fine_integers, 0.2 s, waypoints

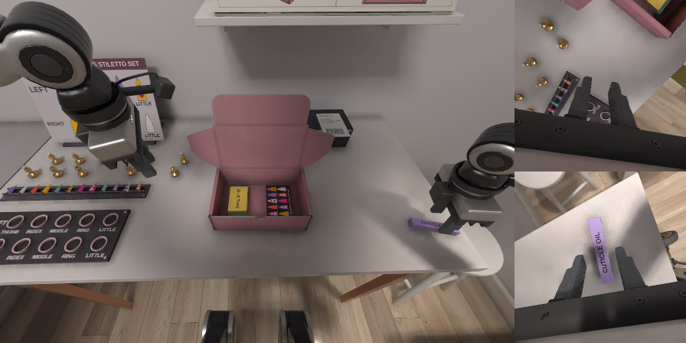R 319 -411 45, -5 -23 -97, -98 21 0, 41. L 369 207 172, 14 0 -99, -93 -35 -13, 24. Base. Head 0 50. Camera 117 0 452, 64 0 -77, 0 -100 0
31936,-41146,4522,18476,-22941,2205,4095,36917,20728,17163,-25120,17392,-1708,2424,0,0,0,-10,8740

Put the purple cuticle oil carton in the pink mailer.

31927,-41190,2490,18452,-22959,2354,4095,36928,20717,17159,-25120,17393,-1704,2424,-10,-1,0,-11,8725
